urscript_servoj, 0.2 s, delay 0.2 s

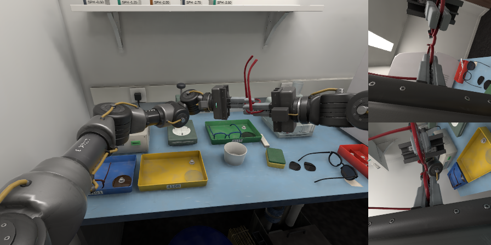R joints 93 -7 -76 45 -37 34 -20, 639 235 313, -3 96 -28, -1 -28 -96, 4. L joints 83 45 -97 60 35 57 -157, 705 255 305, 25 -95 17, -1 -18 -98, 3. Torso joints 747. Camera 121 57 568, 67 54 -50, 63 -78 0
servoj([1.6245, -0.1268, -1.3218, 0.7772, -0.6515, 0.5993, -0.3538]) # right
rq_move(246) # right
servoj([1.4493, 0.7798, -1.7009, 1.0514, 0.6082, 0.9985, -2.7449]) # left
rq_move(247) # left
set_torso([0.747])

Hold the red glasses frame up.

servoj([1.6318, -0.1311, -1.3298, 0.7691, -0.6566, 0.6015, -0.3536]) # right
rq_move(255) # right
servoj([1.6370, 0.7859, -1.9187, 1.0674, 0.4790, 1.0197, -2.7962]) # left
rq_move(255) # left
